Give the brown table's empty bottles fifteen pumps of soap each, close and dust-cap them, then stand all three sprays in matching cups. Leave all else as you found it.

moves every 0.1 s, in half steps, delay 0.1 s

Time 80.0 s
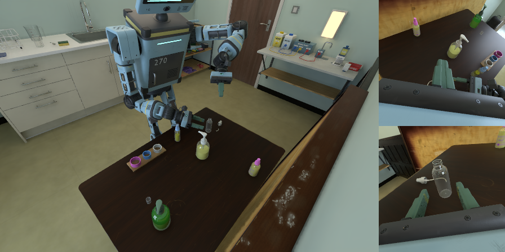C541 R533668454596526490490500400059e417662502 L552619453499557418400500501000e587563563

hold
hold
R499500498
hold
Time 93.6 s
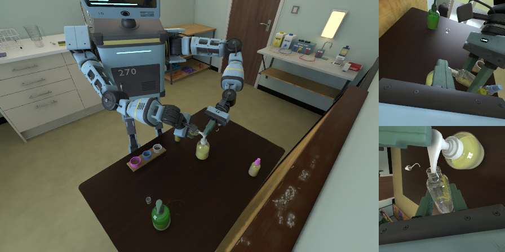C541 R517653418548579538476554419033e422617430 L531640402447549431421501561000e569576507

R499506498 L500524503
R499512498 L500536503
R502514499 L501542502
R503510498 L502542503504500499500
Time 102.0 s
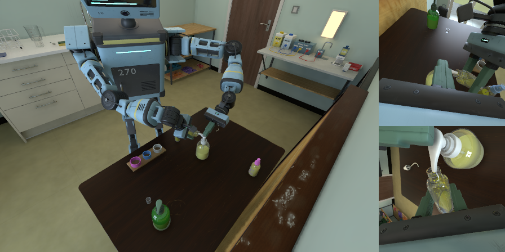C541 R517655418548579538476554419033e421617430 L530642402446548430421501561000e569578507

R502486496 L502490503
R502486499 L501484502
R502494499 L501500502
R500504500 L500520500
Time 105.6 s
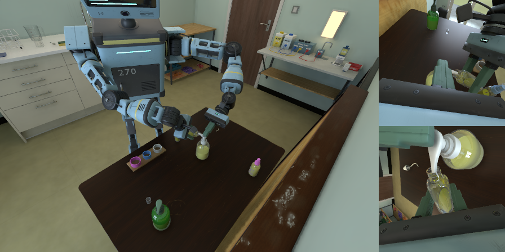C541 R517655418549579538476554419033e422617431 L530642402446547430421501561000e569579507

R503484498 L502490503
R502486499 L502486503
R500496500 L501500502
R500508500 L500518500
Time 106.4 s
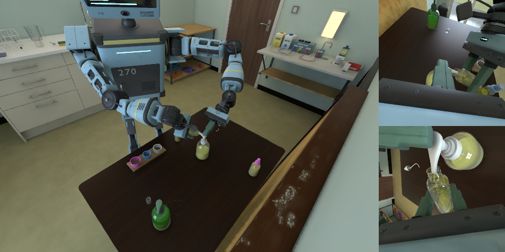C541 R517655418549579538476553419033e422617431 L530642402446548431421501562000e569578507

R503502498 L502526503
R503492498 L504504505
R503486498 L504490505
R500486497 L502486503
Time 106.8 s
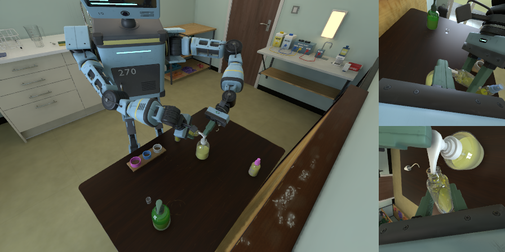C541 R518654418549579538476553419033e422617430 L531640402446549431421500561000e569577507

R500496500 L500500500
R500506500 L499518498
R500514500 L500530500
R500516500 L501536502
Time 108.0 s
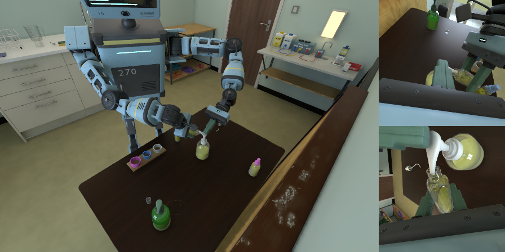C541 R518653417549579538476553419033e422616430 L531639402447549431421500561000e569575507

R500512500 L500530500
R500516500 L501536502
R502514499 L502542503
R502510499 L502542503
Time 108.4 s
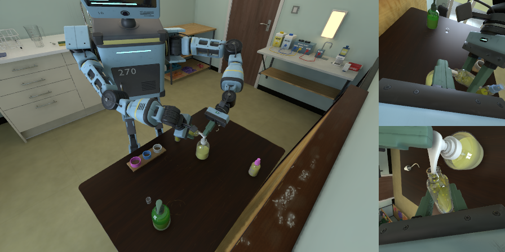C541 R517655418549579538476553419033e422616431 L530642402446548431421501562000e569578507

R502500499 L502524503
R503492498 L504504505
R502486496 L504490505
R502484499 L502484503
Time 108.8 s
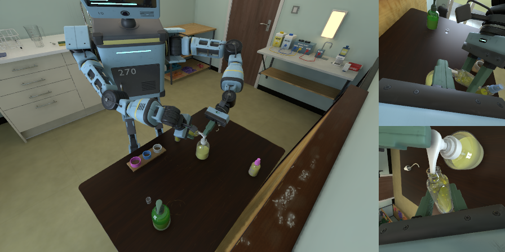C541 R518654418549579538476554419033e422616430 L530640402446548431421500561000e569577507

R502494499 L500500500
R500506500 L502518499
R500514500 L500530500
R500516500 L501536502
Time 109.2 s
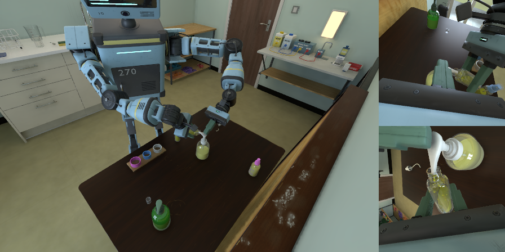C541 R518654418548579538476553419033e422616430 L530641402447549431421500561000e569577507

R502514499 L501542502
R502512499 L502546503
L502542503
hold
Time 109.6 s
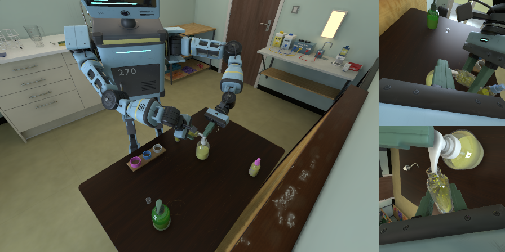C541 R517656418549579538476554419033e422617431 L530643401446547430421501562000e569580507

hold
hold
hold
hold
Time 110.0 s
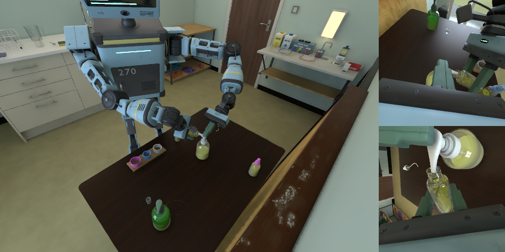C541 R517656418549579538476554419033e422617431 L530643401446547430421501561000e569581507

hold
hold
hold
hold
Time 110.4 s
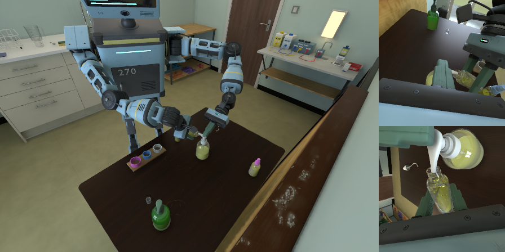C541 R517656418549579538476554419033e422617431 L530643401446546430421501561000e569581507

R502494496 L505520506
R502488496 L505502506
R503484498 L502490503e498464494
R503486498 L501486502
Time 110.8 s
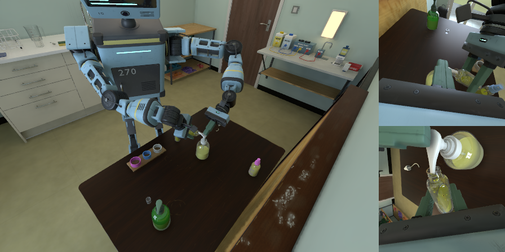C541 R518654418548579538476553419033e422617430 L531640402446548431421500561000e569577507

R502494499 L500500500
R500506500 L500518500
R500514500 L500530500
R500516500 L501538502
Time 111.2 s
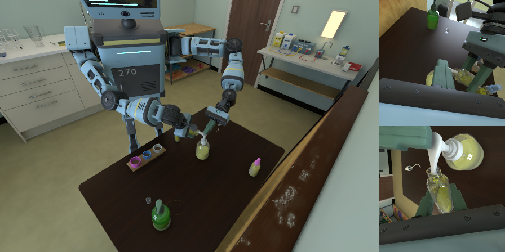C541 R518654418548579538476553419033e422616430 L530641402447549431421500561000e569576507

R500514500 L501542502
R502512499 L502542503
R503502498 L504524505
R503492498 L504504505
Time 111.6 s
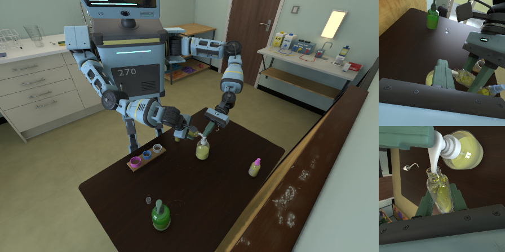C541 R517655418548579538476554419033e422617430 L530642402446548430421501562000e569579507

R502484499 L504490505
R500486497 L501486502
R500496497 L500500500
R500506500 L500518500
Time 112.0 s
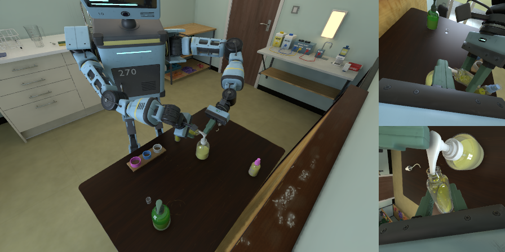C541 R518653417548579538476553419033e422616429 L530639402447549431421500561000e569575507

R501512502 L501530502
R500516500 L501536502
R500514500 L501542502
R502510499 L501542502
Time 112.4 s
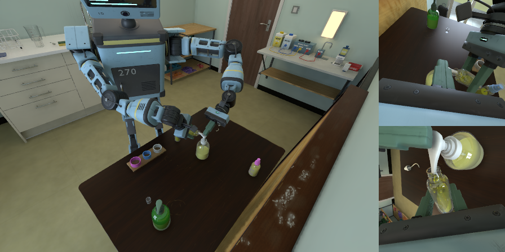C541 R517655418549579538476553419033e422617430 L530642402446548431421501561000e569579507

R503502498 L502524503
R503492498 L504504505
R503484498 L505490504
R500484497 L504482502
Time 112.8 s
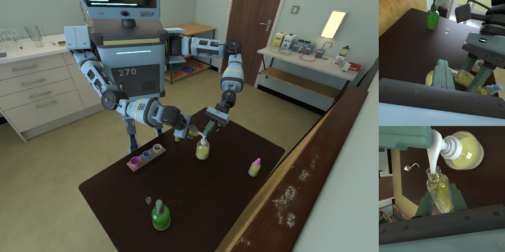C541 R518654418549579538476554419033e422617430 L531640402446549431421500561000e569577508

Re501500504 L500488500
hold
L500498500
hold
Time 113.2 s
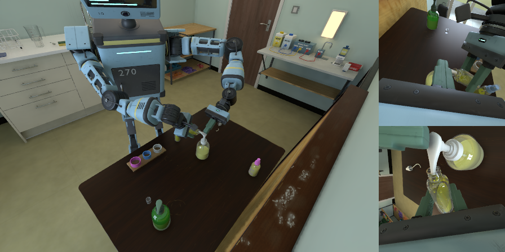C541 R518652417548579538476553419033e422616430 L531638402447550432421500561000e569575507

hold
hold
R500502503
R498502504
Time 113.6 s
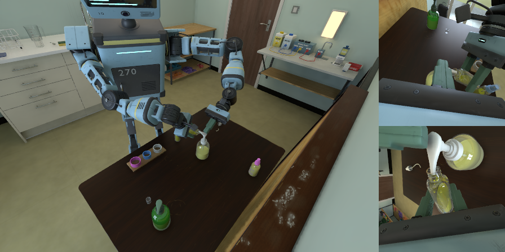C541 R518652418548579538476553419033e422617430 L531638402447550432421500561000e569575508

hold
hold
R497502502 L500498500
R492502506 L500494500
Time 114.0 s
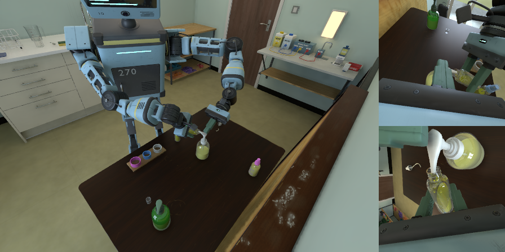C541 R517652418548579538476553419033e421617430 L531638402447550432421500561000e569574508

R486502508497500500500 L501488504
R479500505496496498500 L504486512500500500540
R466498498491488494500 L514492532502498499540
R455498489483480490500 L523502552503496498539
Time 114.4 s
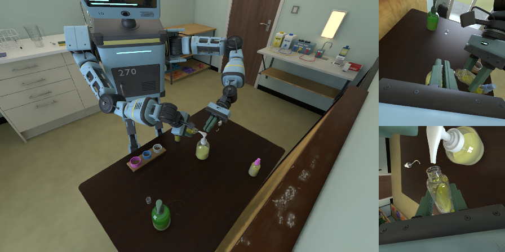C541 R512652419549579536480550416033e416622429 L532635406447550431421500561019e570572511

R447496474471468484500 L534520574504494499500e513520582
R446492467464460481500 L545534589506494498500e511542596
R462486471456452480500 L554550592506492495500e504544601
R482482479450446479500 L558558586508488494500e497536584
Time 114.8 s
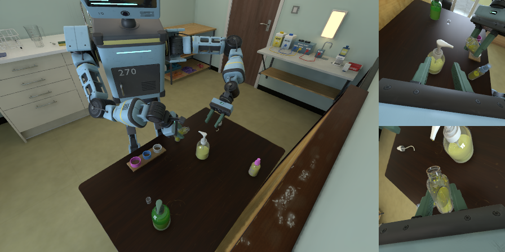C541 R502650413551581529512526404033e404625423 L541642423452554431418500557044e571579531

R503480488450444479500 L558566584509488496500e493526575
R520478493451446481500 L556568583509488496500e490522564
R522486494458454486500 L550568590509490496500
R522488489463462490500 L543558597506492495500
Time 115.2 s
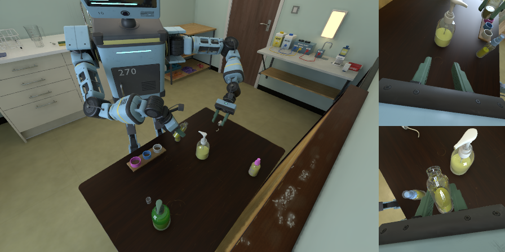C541 R504646411553583519550489414033e404621420 L553656442460560431413499549044e569583546

R519490486469468491500 L536552605505492496500
R515494487473472493500 L533550607503494498500
R512496486476476495500 L529544598503494498500
R511498487480478497500 L524536581503496498500
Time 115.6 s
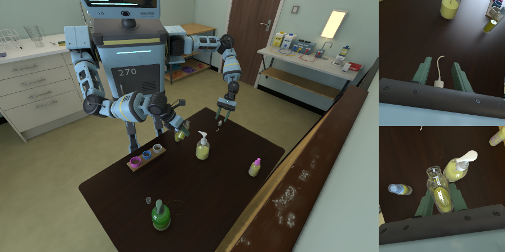C541 R508645408554583513566468431033e406617419 L561667465465563431410500544044e565583561

R507498490485484496500 L518528559
R505498494490490497500 L511518536502498499500
R503500498 L505508516
hold
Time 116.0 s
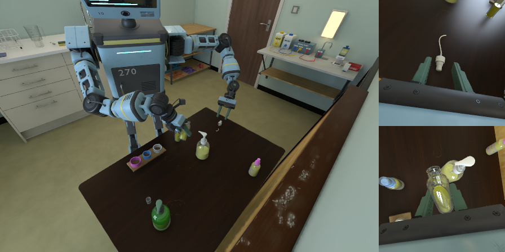C541 R509644406554583511570462440033e407616418 L563671474467564431410500543044e562583566

hold
hold
hold
hold
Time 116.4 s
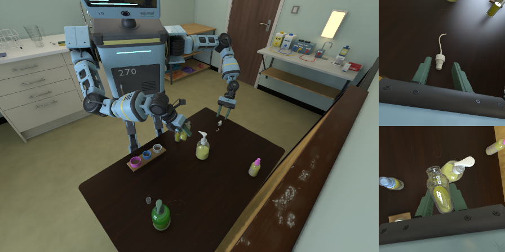C541 R509644406554583511570462440033e407616418 L563671474467564431410500543044e562583566

R500498500
hold
hold
hold
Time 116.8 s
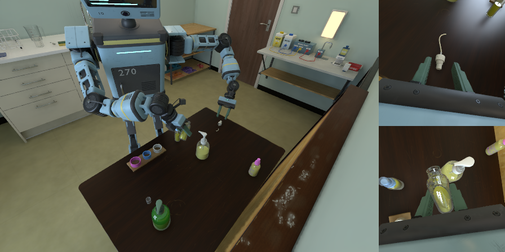C541 R509644406554583511570462440033e407616418 L563671474467564431410500543044e562583566

L499506496
L497514490500498500500
L496522481e516502468
L494526475500498500500e521500457
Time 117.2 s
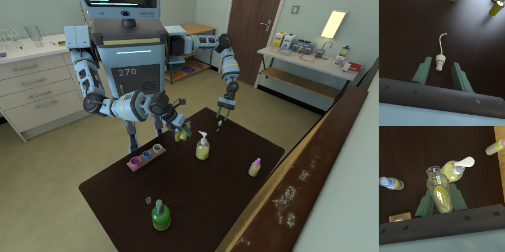C541 R509644406554583511570462440033e407616418 L563673472468564431409500542044e564584562

L492528476
L489524478
L493514483
L494508492
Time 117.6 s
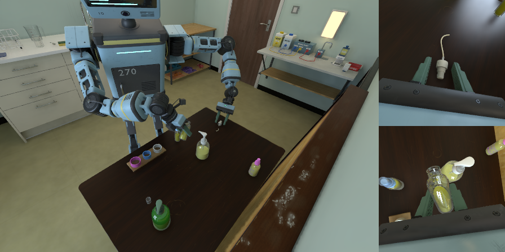C541 R509644406554583511570462440033e407616418 L561678467468564430409500542044e567585555

L498504497
hold
hold
L500500500500500500475
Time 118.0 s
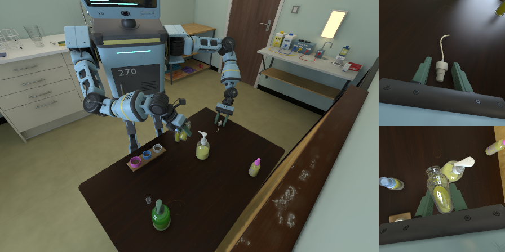C541 R509644406554583511570462440033e407616418 L560679467468564430409500542044e567585554

hold
hold
hold
hold
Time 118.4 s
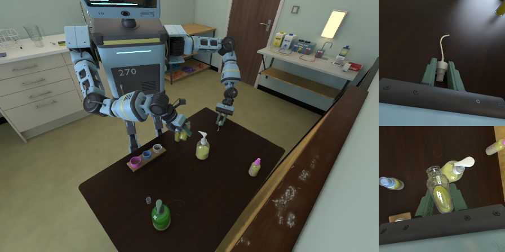C541 R509644406554583511570462440033e407616418 L561679467468564430409500542022e567585554

hold
L500492500500500500496
L500482500501500502500
R498504501 L493466498506496508500
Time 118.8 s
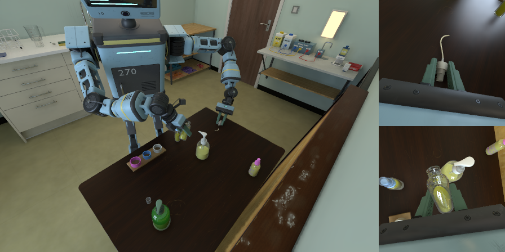C541 R509644406554583511570462440033e407616418 L561677467468564431409500542022e567584555

R497510500 L485454493510494517500
R497518500497500500500 L477450489516490525500
R499522498e496506501 L469450485524486532500e500482503
R499522498e498516507 L464452484529484536500e502482493
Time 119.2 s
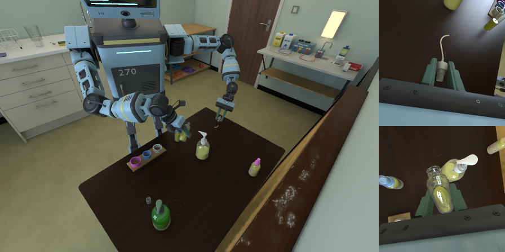C541 R509648406554583510570461440033e406617419 L556666464462566436408479533022e566581559

R496522498497502500500e497518510 L457452482533480542500e505488486
R498526501 L454450477539478546500e508496484
R500522503 L452448475541478547500
R499524506497500500500 L450448475546476546500
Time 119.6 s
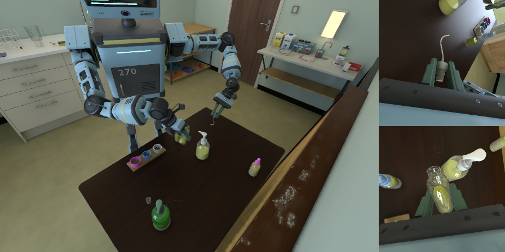C541 R509653407555583509570460440033e405620420 L546656460449568447417445509022e567580555

R500520507 L447444472549474546500
R503514510497502500500 L445442468553474546500
R505510514496502501500 L444440464559474544500
R505506514496502501500 L445440458562474541500
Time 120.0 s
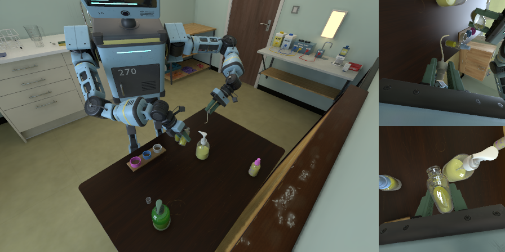C541 R509656409555583506569459441033e405622422 L535643453435566463442425468022e569583547

R506504515497502500500 L445442448567472538500
R506500515496500498500 L448444442570472535500
R508498514497500500500 L454450440567476531500
R507496512497502500500 L460458442559480526500
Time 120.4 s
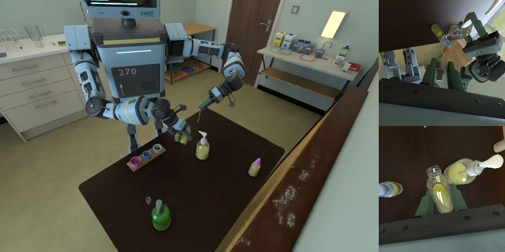C541 R510656412555583503569457441033e405623422 L523631441424562481471441424022e571589528

R507496510 L472470458543486518500
R505498506 L482482476527490510500
L492490489514494505500
hold
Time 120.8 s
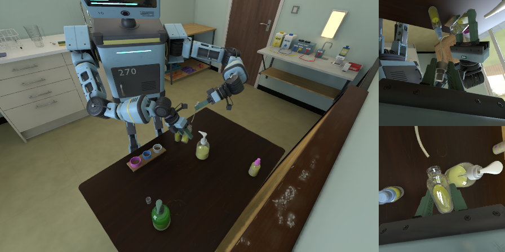C541 R512656413556583502568456441033e406623423 L519627434419558489483458411022e570590517

hold
hold
L499506496
L499510491
